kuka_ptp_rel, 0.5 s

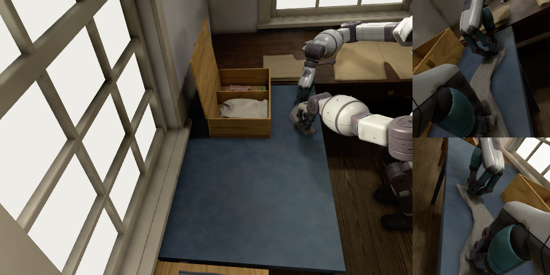R joints 87 55 -57 123 75 -62 -2, 628 -113 32, 1 4 -100, 49 87 3, 0, tips 20 50 153, 34 55 153, 5 61 155. L joints 137 54 -117 120 87 -33 1, 640 95 31, 2 -3 -100, -43 90 -3, 0, tips 19 -46 154, 25 -64 155, 6 -61 154. Torso joints 312. Base. Camera 829 1408 1156, 18 -72 -67, -98 -14 -11

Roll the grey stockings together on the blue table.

R: PTP_REL {A1 -0.38, A2 0.86, A3 0.28, A4 0.47, A5 0.39, A6 0.28, A7 -0.33}
R: GRIP(47.0)
R: SET_thumb({thumb_x -3.1, thumb_y -53.3, thumb_z 10.7})
R: SET_index({index_x 2.0, index_y 47.4, index_z 7.5})
R: SET_middle({middle_x 0.0, middle_y 42.1, middle_z 4.7})
L: PTP_REL {A1 -0.09, A2 0.94, A3 -0.02, A4 0.37, A5 0.24, A6 -0.15, A7 -0.83}
L: GRIP(52.4)
L: SET_thumb({thumb_x -2.6, thumb_y 56.6, thumb_z 10.3})
L: SET_index({index_x 1.0, index_y -52.0, index_z 7.4})
L: SET_middle({middle_x -1.1, middle_y -39.9, middle_z 4.6})
